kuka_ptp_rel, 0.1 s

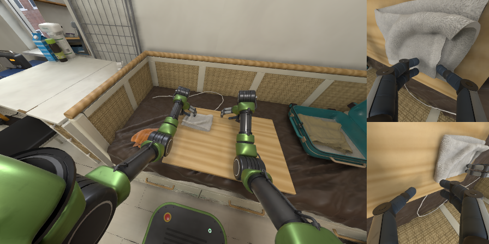R joints -5 43 76 -14 -101 -88, 753 -126 120, 28 47 -84, -14 88 45, 47, tips 0 -33 145, 12 32 147, -12 32 146. L joints -4 47 59 -11 -92 -88, 774 121 59, 19 -50 -84, 15 86 -48, 34, tips 0 26 146, 12 -25 146, -12 -25 146. Torso joints 237. Base. Head 14 48. Camera 111 19 719, 65 16 -74, 24 -97 0

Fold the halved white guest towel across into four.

R: GRIP(47.7)
L: PTP_REL {A1 0.04, A2 -0.05, A3 0.01, A4 0.01, A5 0.05, A6 -0.03}
L: GRIP(23.8)
